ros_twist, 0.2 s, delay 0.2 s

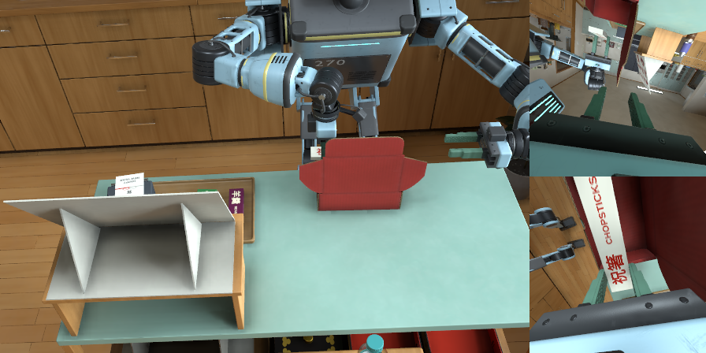R 503 -101 139, 1 -1 -100, 100 -5 1, 39. L 601 191 227, -4 -100 1, 100 -4 -1, 40. Base. Camera 1599 -212 1184, -70 -3 -72, 1 100 -6

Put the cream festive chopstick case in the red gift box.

right_twist: {linear: {x: 0.022, y: 0.017, z: -0.062}, angular: {x: 0.00, y: 0.00, z: 0.00}}
right_gripper: {position: 0.031}
left_twist: {linear: {x: 0.000, y: 0.000, z: 0.000}, angular: {x: 0.00, y: 0.00, z: 0.00}}
left_gripper: {position: 0.040}
cmd_vel: {linear: {x: 0.000, y: 0.000}, angular: {z: 0.00}}
